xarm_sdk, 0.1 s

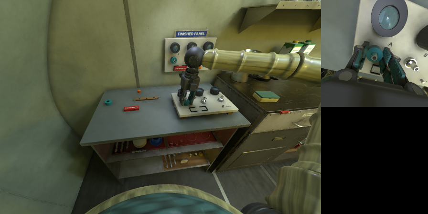R 604 -226 69, 1 0 -100, 0 -100 0, 39. Base. Head -8 40. Camera 134 -12 437, 76 -11 -64, -14 -99 0
arm.set_servo_cartesian([603.9, -226.1, 69.0, -179.8, -0.3, 0.2])
arm.set_gripper_position(295)
base.move(0.0, 0.0, 0.0)
head.move(-7.9, 40.1)

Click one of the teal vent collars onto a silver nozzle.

arm.set_servo_cartesian([604.1, -226.5, 70.7, -179.7, 0.2, 0.2])
arm.set_gripper_position(401)
